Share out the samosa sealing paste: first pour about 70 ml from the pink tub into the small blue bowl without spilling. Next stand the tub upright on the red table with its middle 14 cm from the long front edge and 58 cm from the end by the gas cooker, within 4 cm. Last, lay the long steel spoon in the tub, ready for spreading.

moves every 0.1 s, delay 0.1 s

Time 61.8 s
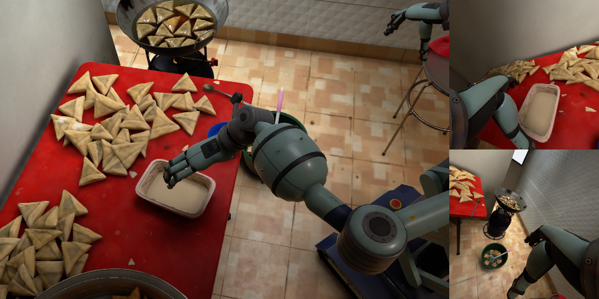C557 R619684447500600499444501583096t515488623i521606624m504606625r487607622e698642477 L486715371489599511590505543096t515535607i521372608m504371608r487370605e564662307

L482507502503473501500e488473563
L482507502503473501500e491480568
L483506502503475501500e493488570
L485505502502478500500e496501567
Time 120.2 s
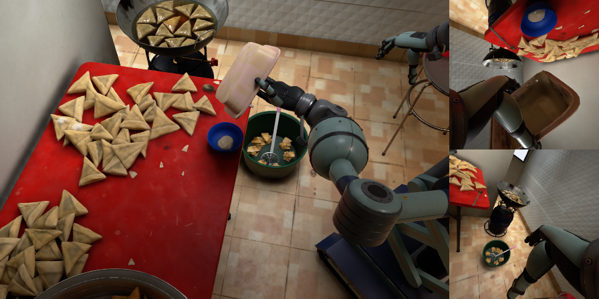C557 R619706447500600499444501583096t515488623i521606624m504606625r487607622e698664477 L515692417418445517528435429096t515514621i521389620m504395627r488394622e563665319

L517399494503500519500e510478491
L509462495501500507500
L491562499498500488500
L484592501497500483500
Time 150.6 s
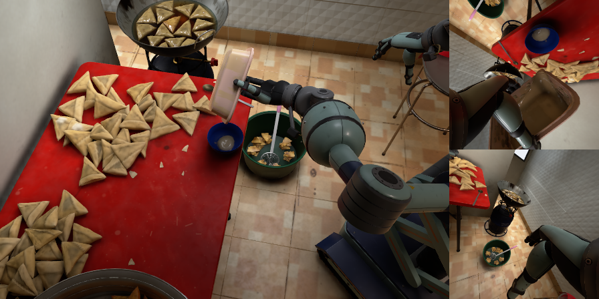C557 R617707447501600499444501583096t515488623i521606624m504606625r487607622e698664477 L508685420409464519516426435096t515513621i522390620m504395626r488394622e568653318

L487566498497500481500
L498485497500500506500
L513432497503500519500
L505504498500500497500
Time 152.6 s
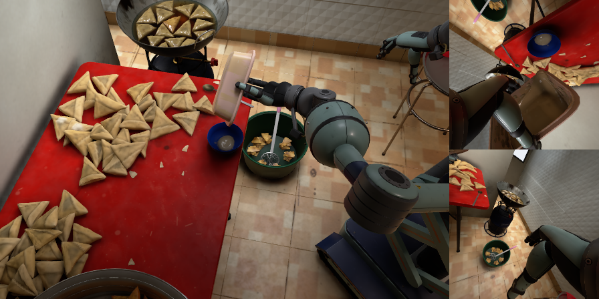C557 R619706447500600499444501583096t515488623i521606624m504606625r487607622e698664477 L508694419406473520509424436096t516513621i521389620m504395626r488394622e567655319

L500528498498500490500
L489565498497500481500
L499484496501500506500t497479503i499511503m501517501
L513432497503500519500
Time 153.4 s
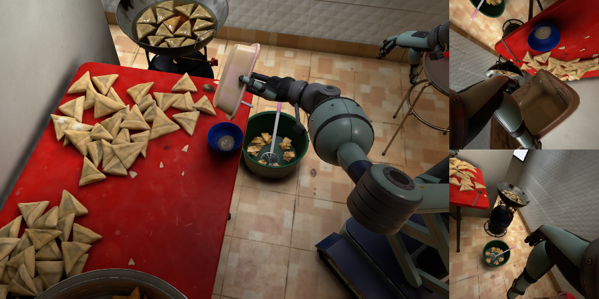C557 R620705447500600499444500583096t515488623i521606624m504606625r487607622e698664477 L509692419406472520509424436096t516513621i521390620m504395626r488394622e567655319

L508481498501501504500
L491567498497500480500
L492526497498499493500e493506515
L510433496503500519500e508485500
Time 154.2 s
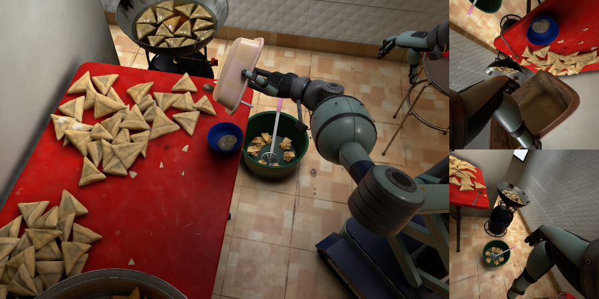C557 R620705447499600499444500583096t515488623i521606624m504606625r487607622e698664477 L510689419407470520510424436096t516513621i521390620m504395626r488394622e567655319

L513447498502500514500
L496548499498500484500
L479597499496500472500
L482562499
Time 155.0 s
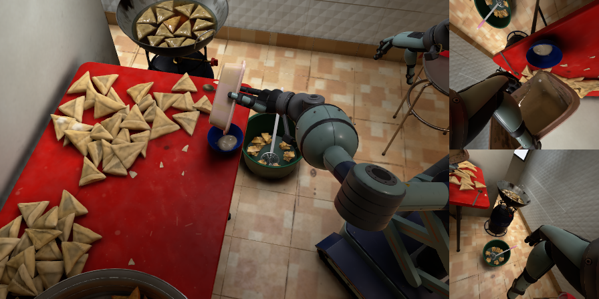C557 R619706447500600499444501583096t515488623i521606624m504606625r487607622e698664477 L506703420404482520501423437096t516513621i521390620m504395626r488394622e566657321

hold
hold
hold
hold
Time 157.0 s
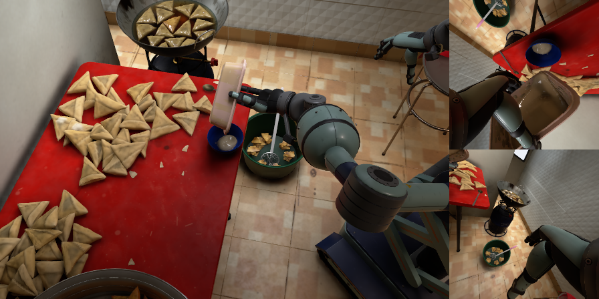C557 R618706447500600499444501583096t515488623i521606624m504606625r487607622e698664477 L507695419406474520508424436096t516513621i521390620m505395626r488394622e567655319

L484566498497499481500
L488545499498499488500
L512438497503500518500
L515444496503501515500
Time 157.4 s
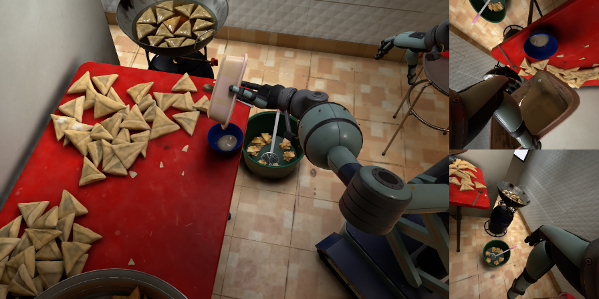C557 R618706447500600499444501583096t515488623i521606624m504606625r487607622e698664477 L505695419406473520509423436096t516513621i521390620m505395626r488394622e567656319

L495549497498500485500
L486559498497499484500
L504460498501499513500e503491504
L514436497503500517500t497479503m500517501e506487501
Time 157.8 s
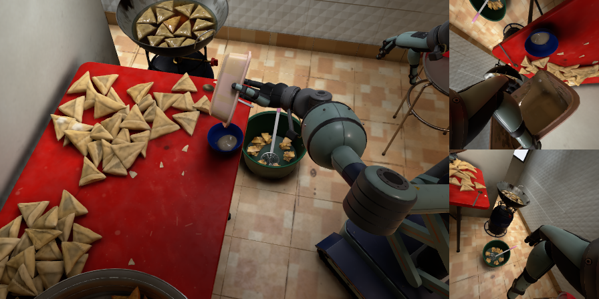C557 R619706447500600499444501583096t515488623i521606624m504606625r487607622e698664477 L506694418406473520509424436096t516513621i521390620m505395626r488394622e567655319

L500527497499500490500e493504518
L488566498497500481500
L499485497500500506500
L513432497503500520500
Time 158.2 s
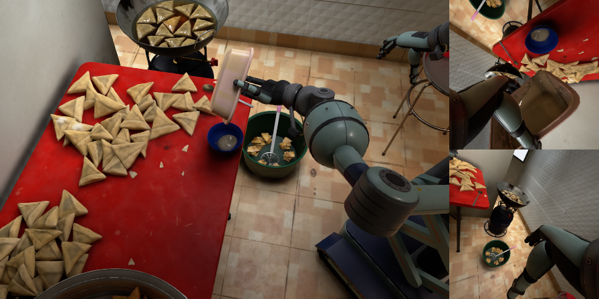C557 R619705447500600499444500583096t515488623i521606624m504606625r487607622e698664477 L507693418406473520509424436096t516513621i521390620m504395626r488394622e567656319

L504504497500500497500
L489568498497500480500
L495507497500499499500
L512431497503500520500
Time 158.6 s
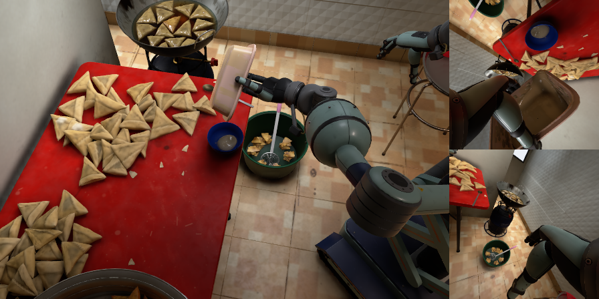C557 R620705447500600499444500583096t515488623i521606624m504606625r487607622e698664477 L507692419406472520509424436096t516513621i521390620m504395626r488394622e567656319

L508482498501500504500
L490567498497500480500
L492526497499499494500e493505515
L511433496503500520500e508485499
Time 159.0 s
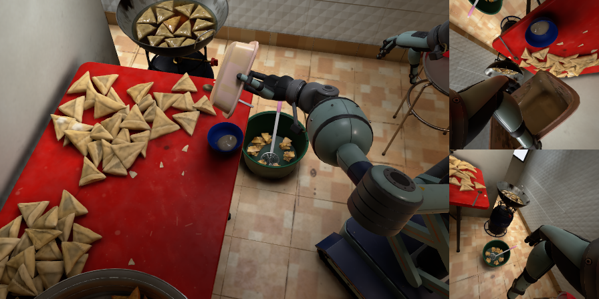C557 R620705447500600499444500583096t515488623i521606624m504606625r487607622e698664477 L507691419406471520510424435096t516513621i521390620m504395626r488394622e567655319

L511462497501500509500e503490506
L493560498497500481500t495479503i501510504
L490544498498499488500
L508443496503500518500
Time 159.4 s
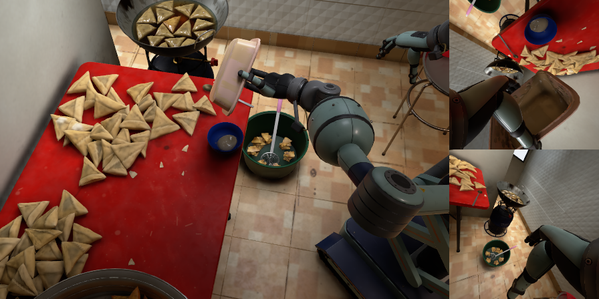C557 R620705447499600499444500583096t515488623i521606624m504606625r487607622e698664477 L508689419407470520510424435096t516513621i521389620m504395626r488394622e567655318

L513447497502500514500
L496548498498500484500
L488557499498500484500
L503462497502499513500
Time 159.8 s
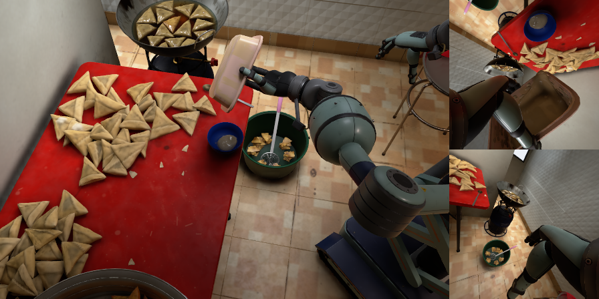C557 R620705447499600499444500583096t515488623i521606624m504606625r487607622e698664477 L509687419407468520512425435096t516513621i522389620m504395626r488394622e568654318

L513438497502500517500
L501527498498500490500
L489565498497500481500
L499484496501499506500e499498507
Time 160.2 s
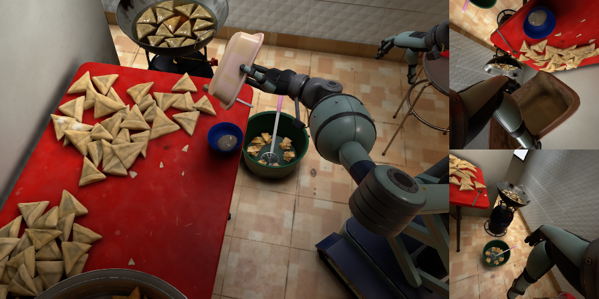C557 R620705447500600499444500583096t515488623i521606624m504606625r487607622e698664477 L509684419408466520514425435096t516513621i522389620m504395626r488394622e568653318

L512432496503500520500
L504504498500500497500
L489568499497500480500
L496506497500499500500
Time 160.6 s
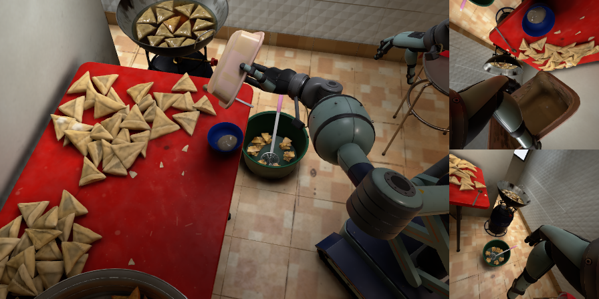C557 R620705447500600499444500583096t515488623i521606624m504606625r487607622e698664477 L509682419409463520516426434096t516513621i522389620m504395626r488394622e568654317

L512431496503500520500
L507482497501500503500
L490567498497500480500
L493526498498500494500
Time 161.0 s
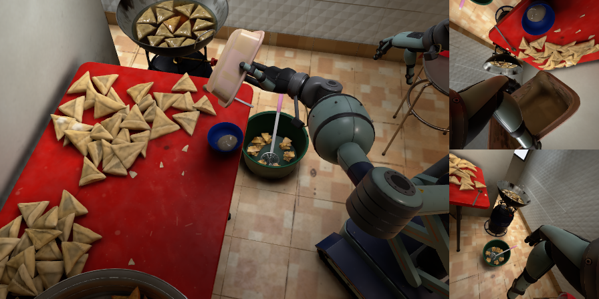C557 R619705447500600499444501583096t515488623i521606624m504606625r487607622e698664477 L509679419410461519517427434096t516513621i522389620m504395626r488394622e569653317

L511433497503500520500
L511462497502500509500e502492506
L493560498497500481500e487513524
L490543497498499489500
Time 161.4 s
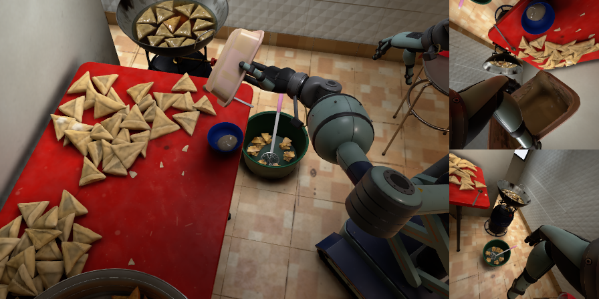C557 R619706447500600499444501583096t515488623i521606624m504606625r487607622e698664477 L510678419411459519519427434096t516513621i522389620m504395626r488394622e569652316

L508442496503500518500
L513448497502500514500
L496548498498500485500
L488558499497500484500
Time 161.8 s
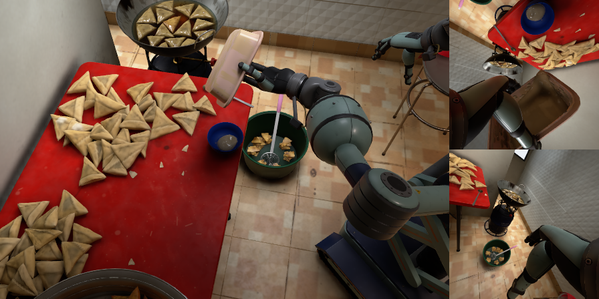C557 R619706447500600499444501583096t515488623i521606624m504606625r487607622e698664477 L509677419411458519520428434096t516513621i522389620m504395626r488394622e569652316

L503461497502500512500
L513437497503500517500
L500527497499499491500
L482595499496499473500
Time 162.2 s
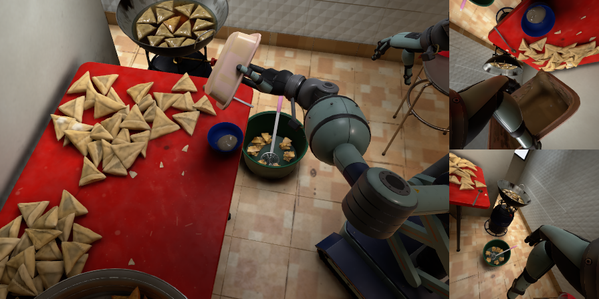C557 R618706447501600499444501583096t515488623i521606624m504606625r487607622e698664477 L509677419411458519520428434096t516513621i522389620m504395626r488394622e569652316

L480573499497500480500
L493523499
hold
L505494496i499510503
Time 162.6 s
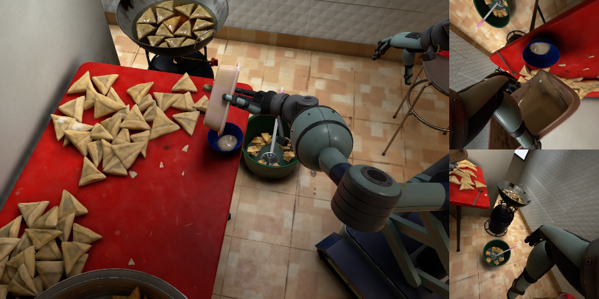C557 R618706447501600499444501583096t515488623i521606624m504606625r487607622e698664477 L503705419404482520501423437096t516513621i522389620m504395626r488394622e566657321

hold
hold
hold
hold
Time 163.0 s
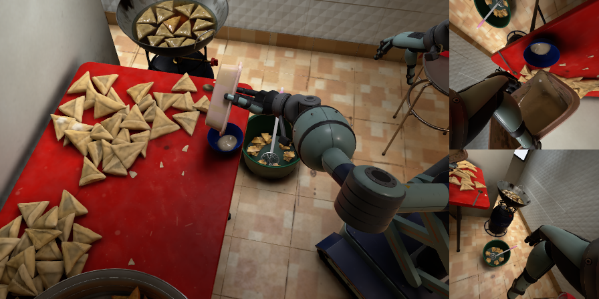C557 R618706447500600499444501583096t515488623i521606624m504606625r487607622e698664477 L503704419404482520501423437096t516513621i521389620m504395626r488394622e566657321

L502497497
hold
hold
hold
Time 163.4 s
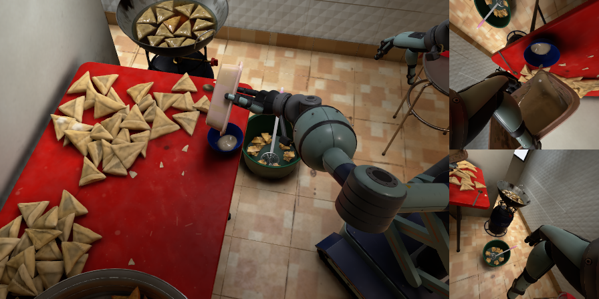C557 R619706447500600499444501583096t515488623i521606624m504606625r487607622e698664477 L504704419404482520501423437096t516513621i521389620m504395626r488394622e566657321

hold
hold
hold
hold
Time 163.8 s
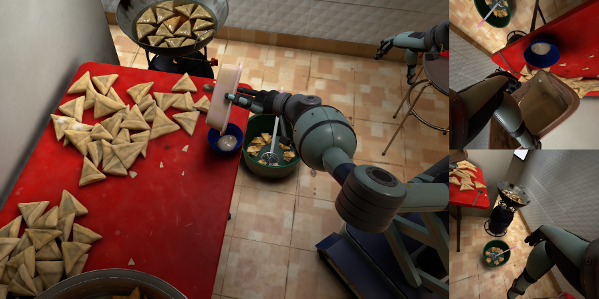C557 R619706447500600499444501583096t515488623i521606624m504606625r487607622e698664477 L504704419404482520501423437096t516513621i521389620m504395626r488394622e566657321

hold
hold
L502498497500499502500
L504491497500499504500
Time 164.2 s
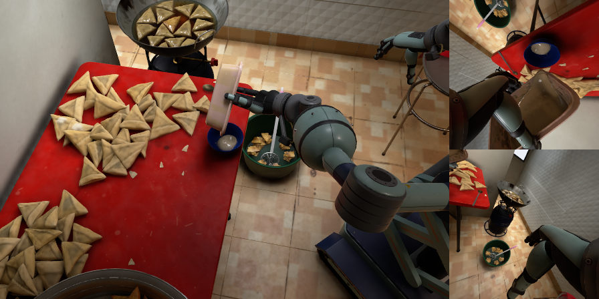C557 R619706447500600499444501583096t515488623i521606624m504606625r487607622e698664477 L504704419404482520501423437096t516513621i521389620m504395626r488394622e566657321

L506454498501500507500e506485503
L507411497501500509500e518466498
L509385496501500510500
L511363496502500511500
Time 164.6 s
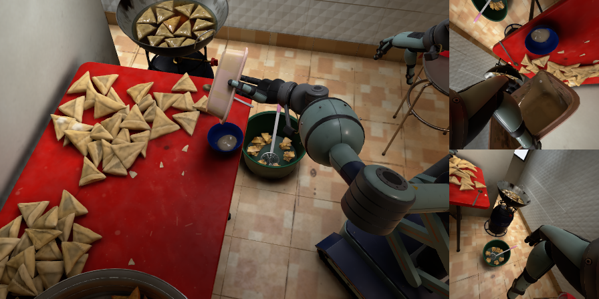C557 R618706447500600499444501583096t515488623i521606624m504606625r487607622e698664477 L505686419406474520508423436096t516513621i521389620m504395626r488394622e569651318

L511357497502500512500e545439512
L505453499501499504500e511480513
L496582500499499493500e466533515
L486647499499500488500
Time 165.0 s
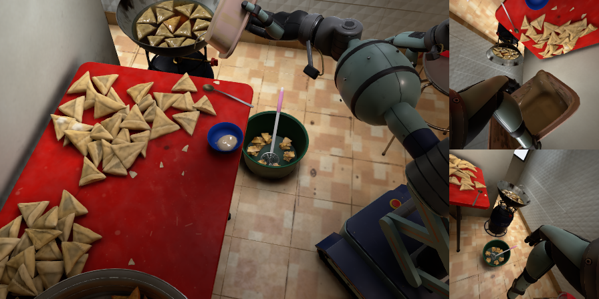C557 R620705447500600499444501583096t515488623i521606624m504606625r487607622e698664477 L510639419410462520517426435096t515513621i521389620m504395626r488394622e584632316

L486636498499500489500
L495606498499500492500
L504525498500500498500
L507439497501501505500
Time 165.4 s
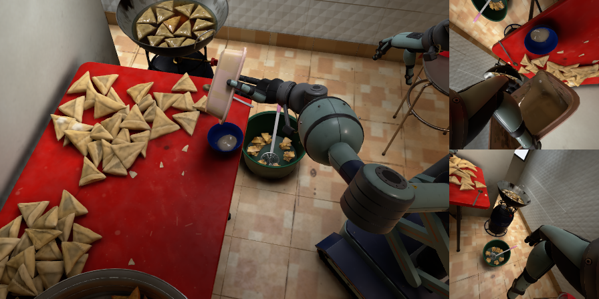C557 R618706447500600499444501583096t515488623i521606624m504606625r487607622e698664477 L505696419405477519506423436096t516513621i521389620m504395626r488394622e567655319

L508386497501501509500
L510360496501500512500e540439504
L511354497502499512500e545440511
L505453498501499504500e512481513
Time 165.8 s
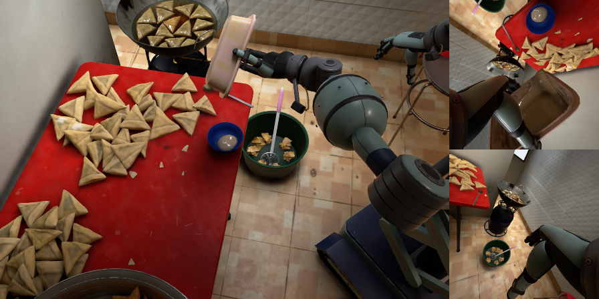C557 R619706447500600499444501583096t515488623i521606624m504606625r487607622e698664477 L507658418408467520513425435096t516513621i521389620m504395626r488394622e578639316

L496583499499500493500e467533514
L486646499498500488500e449559517
L487635499499500489500
L495606499499500492500
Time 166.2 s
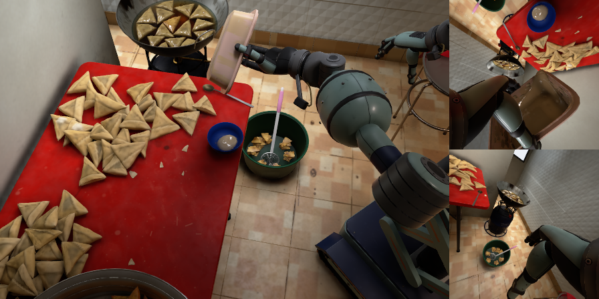C557 R619706447500600499444501583096t515488623i521606624m504606625r487607622e698664477 L506672419406471520510424436096t516513621i521389620m504395626r488394622e574645317

L504526497500500498500
L507439496501500505500
L508386497501500509500
L511359497501500512500e540439504
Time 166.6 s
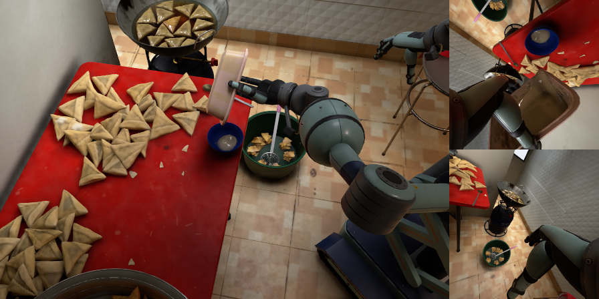C557 R618706447500600499444501583096t515488623i521606624m504606625r487607622e698664477 L505687419405474520508424436096t516513621i521389620m504395626r488394622e569651318

L511353497502500512500e544441510
L505454497501500504500e511481512
L495583499499500493500e467533514
L486646499498500488500
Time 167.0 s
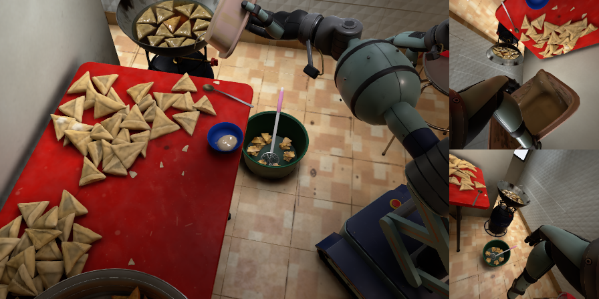C557 R620705447500600499444501583096t515488623i521606624m504606625r487607622e698664477 L510639419410461520517426434096t516513621i521389620m504395626r488394622e584632316

L487636499499500489500
L496606499499500492500
L504526497500500498500
L506440496501500505500
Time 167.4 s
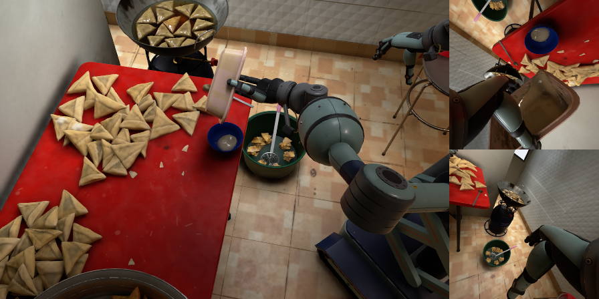C557 R618706447500600499444501583096t515488623i521606624m504606625r487607622e698664477 L505696419405477520506423436096t516513621i521389620m504395626r488394622e567655319

L508386497501500509500
L511360497501500511500e540439504
L512354497502500512500e545441510
L505453498501500504500e512481512
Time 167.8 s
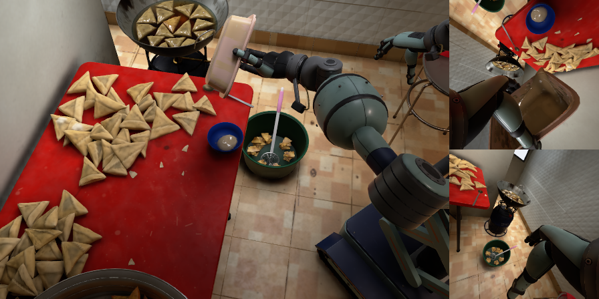C557 R619706447500600499444501583096t515488623i521606624m504606625r487607622e698664477 L507658419408467520513425435096t516513621i521389620m504395626r488394622e578639316

L495583499499499493500t495479503i501509503e467533515
L486646499498499488500
L487636499499500489500
L495605499499501492500
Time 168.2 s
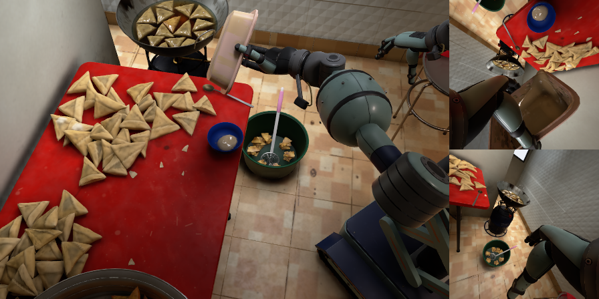C557 R619706447500600499444501583096t515488623i521606624m504606625r487607622e698664477 L506672419406471519510424436096t516513621i521389620m504395626r488394622e574645317

L504525497500500499500
L506439496501500505500
L508386497501500509500
L511359496501500511500e540439503
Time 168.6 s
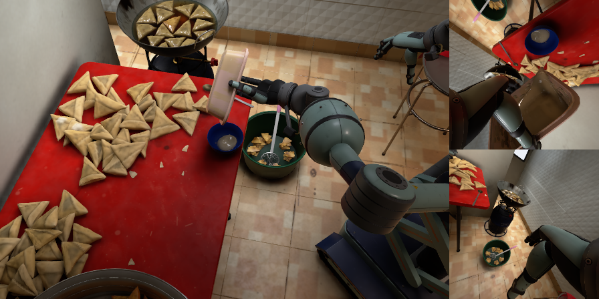C557 R618706447500600499444501583096t515488623i521606624m504606625r487607622e698664477 L505687419406474520508424436096t516513621i521389620m504395626r488394622e569651318

L512354497502500512500
L505454498501500504500
L495584499499500493500
L486646499498499488500
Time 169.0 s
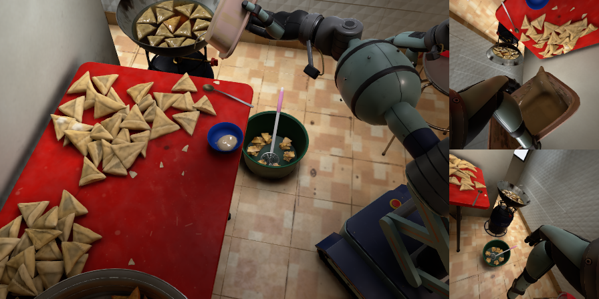C557 R620705447500600499444501583096t515488623i521606624m504606625r487607622e698664477 L510640419410462520517426434096t515513621i521389620m504395626r488394622e584632316

L487636499499500489500
L495605499499500492500
L504525497500500498500
L507439496501500505500e511477502
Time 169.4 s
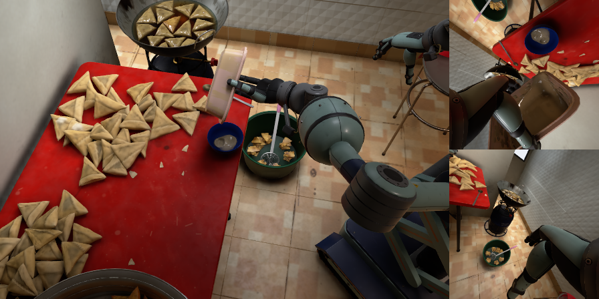C557 R618706447500600499444501583096t515488623i521606624m504606625r487607622e698664477 L505696419405477520506423436096t515513621i521389620m504395626r488394622e567655320

L508386497501501509500
L510360497501500511500
L511354497502500512500
L506454498501500504500e512481512
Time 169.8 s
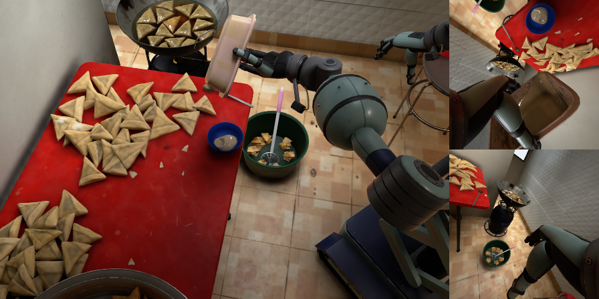C557 R619706447500600499444501583096t515488623i521606624m504606625r487607622e698664477 L507658418408467520513425435096t515513621i522389620m504395626r488394622e578639316

L496582499499500494500e466535514
L485647499498499488500t497479503i499509503e447561518
L486636499499500489500
L495610499499500491500e468544528
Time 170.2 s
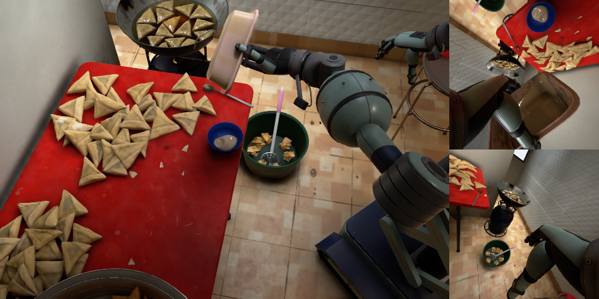C557 R619706447500600499444501583096t515488623i521606624m504606625r487607622e698664477 L506672419406471520510424436096t515513621i521389620m504395626r488394622e574645317

L502567497e482523526
L501526496500500498500e493506519
hold
hold
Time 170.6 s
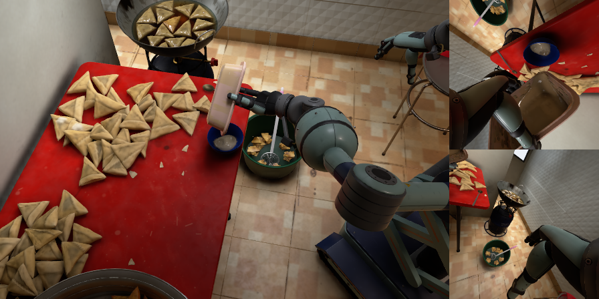C557 R619706447500600499444501583096t515488623i521606624m504606625r487607622e698664477 L505704419404479520504423436096t516513621i521389620m504395626r488394622e566657321

hold
hold
L501498498
hold
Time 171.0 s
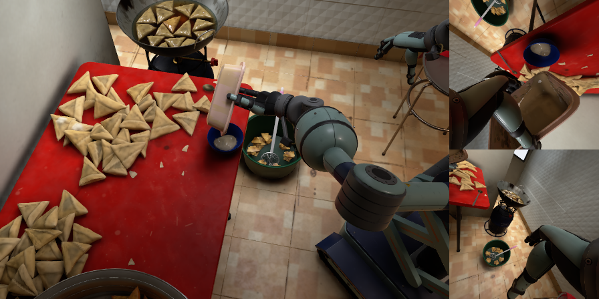C557 R619706447500600499444501583096t515488623i521606624m504606625r487607622e698664477 L505704419404479520504423436096t516513621i521389620m504395626r488394622e566657321

hold
hold
hold
hold
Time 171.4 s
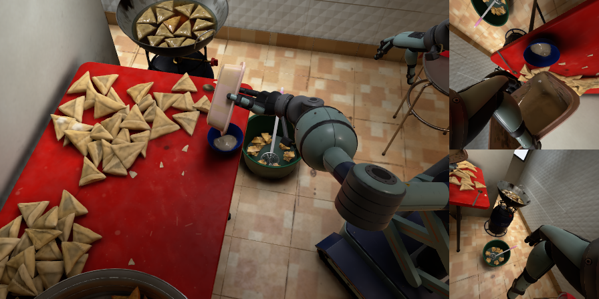C557 R619706447500600499444501583096t515488623i521606624m504606625r487607622e698664477 L505704419404479520504423436096t516513621i521389620m504395626r488394622e566657321

hold
hold
hold
hold
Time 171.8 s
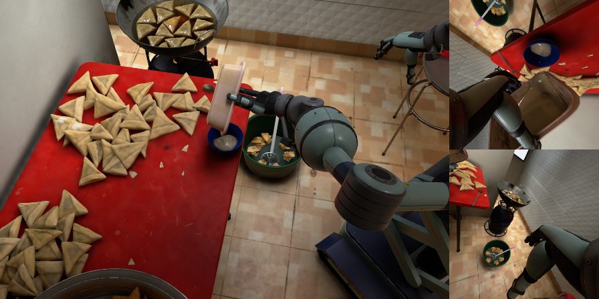C557 R619706447500600499444501583096t515488623i521606624m504606625r487607622e698664477 L505704419404479520504423436096t516513621i521389620m504395626r488394622e566657321

hold
hold
hold
hold
